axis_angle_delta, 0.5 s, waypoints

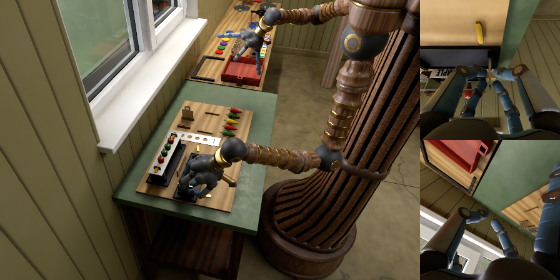R 611 -220 253, 55 2 -83, 1 100 3, 16, tips 0 -18 179, 146 0 157, 0 18 179, -146 0 157. L 525 566 88, 56 8 -82, -68 61 -40, 28, tips 0 24 179, 23 0 179, 0 -24 179, -23 0 179. Camera 186 1207 981, 27 -69 -67, -92 -39 2

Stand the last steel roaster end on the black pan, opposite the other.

right position: -0.1 0.0 0.0; gripper: 1.5; thumb: 0.0 0.0 0.0; index: 0.0 0.0 -0.1; middle: 0.0 0.1 0.0; ring: 0.0 0.0 -0.1
left position: 0.0 -7.6 5.0; rotation: -0.63 0.31 -0.71 0.2; gripper: 3.1; thumb: 0.0 0.2 0.0; index: 0.3 0.0 0.0; middle: 0.0 -0.2 0.0; ring: -0.2 0.0 0.0
